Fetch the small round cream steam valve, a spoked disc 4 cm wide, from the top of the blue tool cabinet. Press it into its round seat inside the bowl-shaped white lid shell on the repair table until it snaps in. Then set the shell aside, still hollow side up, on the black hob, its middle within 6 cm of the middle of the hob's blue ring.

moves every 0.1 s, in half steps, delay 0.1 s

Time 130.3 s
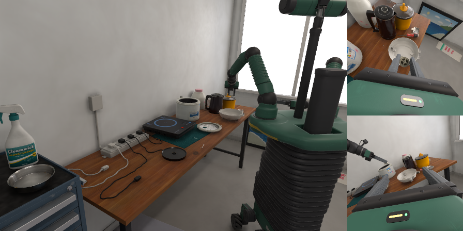C519 R713622702432508573573516566110e774540648 L629624736521577561594501467032e627527630

L497604500501498499500
L499602499
L499596499
L499584499
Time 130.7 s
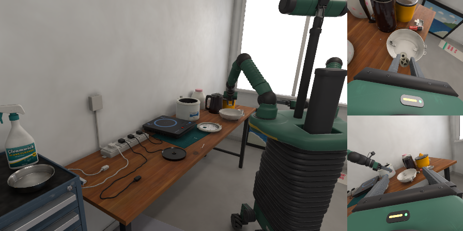C519 R713622702432508573573516566110e774540648 L629646736520577561595500468032e614539638

L499560501
L500536500
L500516497
L500504497
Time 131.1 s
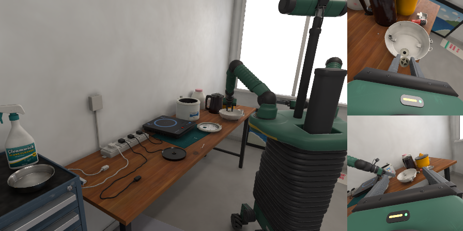C519 R713622702432508573573516566110e774540648 L628655737520576561595500468032e607547640

hold
hold
L504500510
L509504524
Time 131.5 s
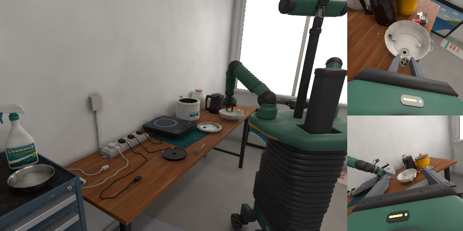C519 R713622702432508573573515566110e774540648 L628656737521576561595500468032e607548640

L518514546
L523524563500498500500
L526544566
L522562559
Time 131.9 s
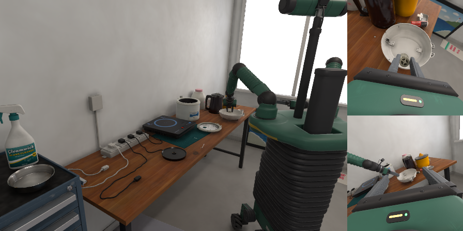C519 R713622702432508573573516566110e774540648 L633662749521577560595499468032e619555650

L511566536
L504558516
L499542501
L499526499
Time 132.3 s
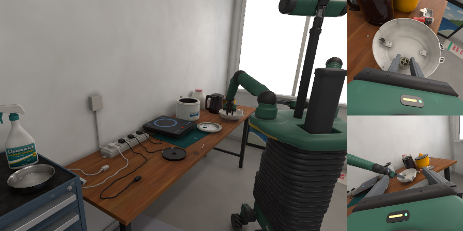C519 R713622702432508573573516566110e774540648 L634674754520577561595500469032e620568656

L497514497
L500508497
L500506497
L500504497
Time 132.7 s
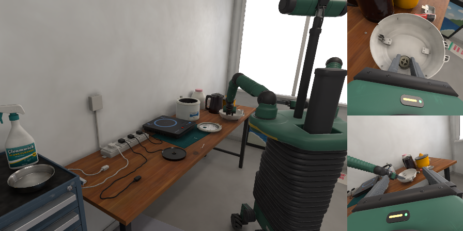C519 R713622702432508573573516566110e774540648 L634677754520576561595500469032e619571656

L499504496
L500504497
hold
hold
L500500497
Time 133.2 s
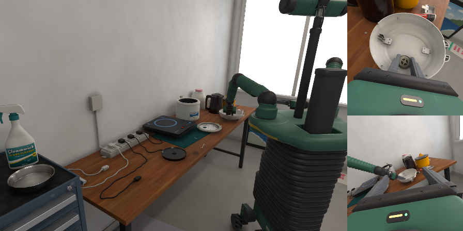C519 R713622702432508573573515566110e774540648 L634677754520576561595500469032e618571656

L500494497
L500492497
hold
L499492496
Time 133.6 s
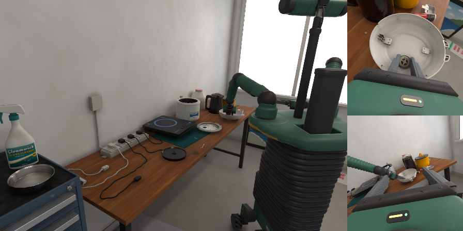C519 R713622702432508573573516566110e774540648 L634677754520577561595500469032e619570656

hold
hold
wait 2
L500500497
L500504497
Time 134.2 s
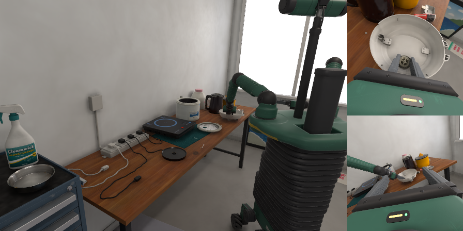C519 R713622702432508573573516566110e774540648 L634677754520577561595500469032e619570656

hold
hold
hold
L500498497500500500514
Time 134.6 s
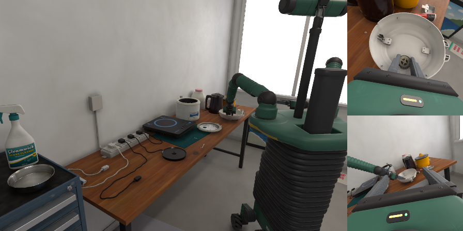C519 R713622702432508573573516566110e774540648 L634677754520577561595500469032e618571656

L500498497500500500506
hold
hold
L499490499
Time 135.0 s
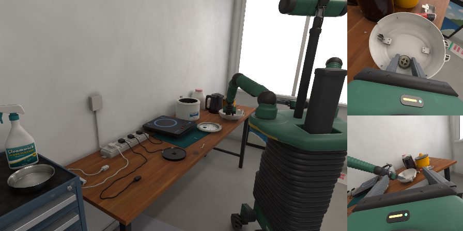C519 R713622702432508573573516566110e774540648 L634677754520577561595500469038e618571656

L499478499500496497500
L499456499500490494500
L499432499502486493500
L490424501502480490500
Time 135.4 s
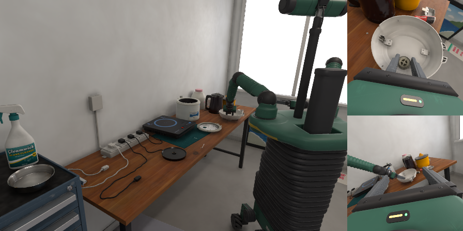C519 R713622702432508573573516566110e774540648 L634672754519576562596498473038e619564654

L474432505502476487500
L460454510502472485500
L453476511502470482500
L454492510502470482500
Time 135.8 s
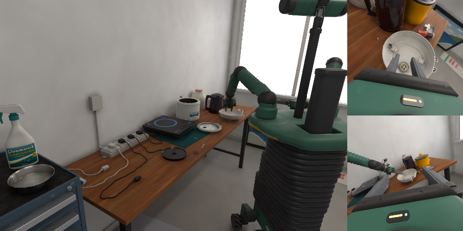C519 R713622702432508573573516566110e774540648 L628660756515573566599488491038e617558651

L454496510503468483500
L456498511505468482500
L456498511505468482500
L457498510503470483500
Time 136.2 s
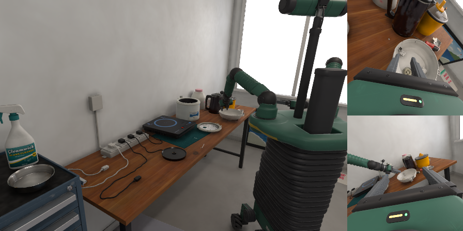C519 R713622702432508573573516566110e774540648 L619660759509570571596475513038e608563649

L461498508502474485500
L470496506503478489500e480522496
L479496503503484492500
L487496501502490496500
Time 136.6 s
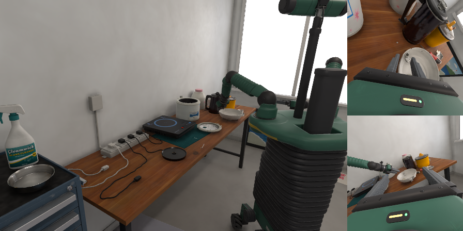C519 R713622702432508573573516566110e774540648 L612660761502568573589466529038e603567647

hold
hold
hold
hold
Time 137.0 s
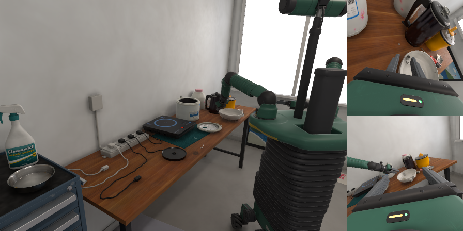C519 R713622702432508573573516566110e774540648 L610660761501568573588465532038e603567647

L503510497
L507528499501500499500
L513548502
L515560505
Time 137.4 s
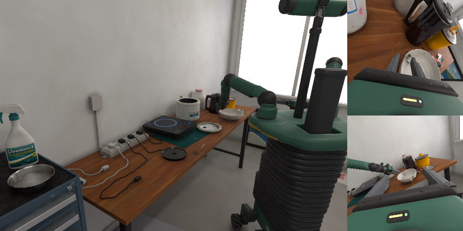C519 R713622702432508573573516566110e774540648 L612666761502568573588464532038e601574648

L514552503
L510536502
L504516499
hold
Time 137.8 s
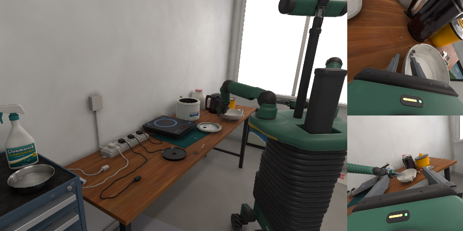C519 R713622702432508573573516566110e774540648 L614675762502568573588464532038e601583649

hold
hold
L501496499501500501463
hold
